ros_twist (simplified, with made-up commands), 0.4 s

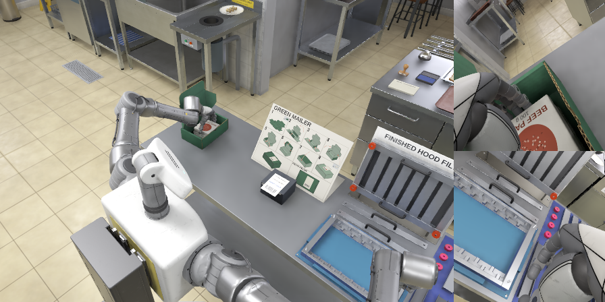R 470 -564 222, -21 0 -98, 98 0 -21, 11, tips 16 31 122, 18 70 124, 7 47 80, -11 43 71. L 732 572 51, 1 5 -100, -97 -23 -2, 95, tips 9 7 133, 25 -104 136, 7 -104 135, -11 -104 131. Base. Camera -224 -568 1245, 51 53 -68, 72 -70 -1

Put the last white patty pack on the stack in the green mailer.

right_twist: {linear: {x: 0.000, y: 0.000, z: 0.000}, angular: {x: 0.00, y: 0.00, z: 0.00}}
right_gripper: {position: 0.011}
right_thumb: {thumb_x: 0.000, thumb_y: 0.000, thumb_z: 0.000}
right_index: {index_x: 0.000, index_y: 0.000, index_z: 0.000}
right_middle: {middle_x: 0.000, middle_y: 0.000, middle_z: 0.000}
right_ring: {ring_x: 0.000, ring_y: 0.000, ring_z: 0.000}
left_twist: {linear: {x: 0.001, y: -0.001, z: -0.015}, angular: {x: 0.00, y: 0.00, z: 0.00}}
left_gripper: {position: 0.095}
left_thumb: {thumb_x: 0.008, thumb_y: 0.042, thumb_z: -0.003}
left_index: {index_x: 0.003, index_y: -0.022, index_z: -0.003}
left_middle: {middle_x: 0.001, middle_y: -0.015, middle_z: 0.000}
left_ring: {ring_x: -0.001, ring_y: -0.012, ring_z: -0.003}
cmd_vel: {linear: {x: 0.000, y: 0.000}, angular: {z: 0.000}}
